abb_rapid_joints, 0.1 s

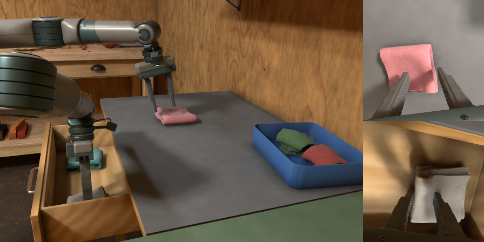R joints 90 23 -114 101 -97 81 80, 572 -146 681, 0 -26 -97, 0 -97 26, 41. L joints 93 4 -89 37 84 -82 -57, 860 84 860, 21 0 -98, -98 0 -21, 57. Torso joints 566. Base. Camera 566 -939 1203, 31 88 -35, 95 -32 3
T_ROB_R: MoveAbsJ [90.1,22.5,-113.7,100.6,-97.5,81.4,80.0], vmax, fine, tool0;
T_ROB_R: g_MoveTo 40.5;
T_ROB_L: MoveAbsJ [92.6,4.4,-89.3,37.1,84.0,-82.0,-56.9], vmax, fine, tool0;
T_ROB_L: g_MoveTo 57.1;
Set_torso [566.1];
Set_base [0.0,0.0,0.0];

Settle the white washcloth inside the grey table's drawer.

T_ROB_R: MoveAbsJ [90.3,21.8,-114.4,100.5,-97.8,82.4,80.7], vmax, fine, tool0;
T_ROB_R: g_MoveTo 36.5;
Set_base [0.2,-0.1,0.0];
